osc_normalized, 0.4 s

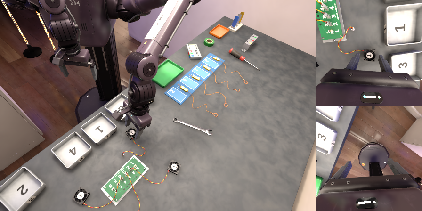R 303 52 97, 0 0 -100, 0 -100 0, 110. L 497 298 33, 14 -16 -98, -74 -67 0, 58. Camera 822 373 656, -59 2 -81, -7 99 8

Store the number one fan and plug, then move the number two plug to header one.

[0.000, 0.000, 0.000, 0.000, 0.000, 0.000, -1.00, -0.006, 0.005, -0.094, 0.000, 0.001, -0.009, -0.05]
